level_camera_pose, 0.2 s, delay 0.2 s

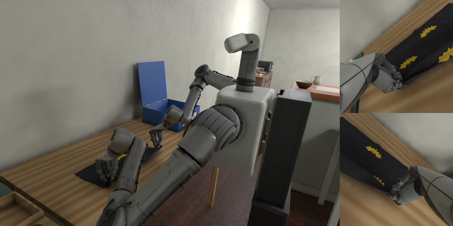R -34 597 1209, 9 99 -6, -88 11 46, 0, tips 17 41 135, 26 53 135, 5 52 135, -11 51 131. L -224 596 870, 10 99 -6, 85 -12 -52, 0, tips 16 -38 135, 26 -53 135, 7 -55 136, -11 -51 131. Base. Camera 1426, 2 31 95, 100 -7 0
R491649552509599494412511546000t500500500i500500500m500500500r500500500 L444649468510599494585488448000t500500500i500500500m500500500r500500500 B500500500

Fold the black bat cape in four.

R497654549509599494412511546000t506543476i491475487m501488494r500501501 L450654464509599494585489448000t506455477i492524487m499515492
